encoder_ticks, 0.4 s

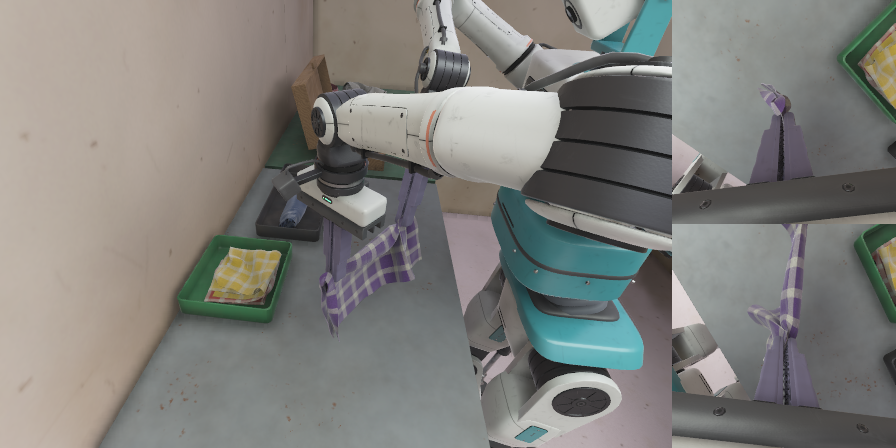R joints 124 15 -107 119 108 -59 45, 330 26 223, 11 18 -98, 80 -60 -2, 3. L joints 122 38 -122 106 -66 72 109, 443 172 206, 0 -5 -100, 79 -61 3, 3. Torso joints 388. Base. Camera 408 623 624, 7 -81 -58, -99 -12 4
3455,2217,826,3407,3276,1373,2563,3,3439,2484,660,3251,1292,2863,3291,3,388,0,0,2048

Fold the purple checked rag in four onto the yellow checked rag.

3490,2126,812,3402,3278,1395,2818,6,3405,2414,687,3187,1280,2890,3126,5,388,0,0,2048
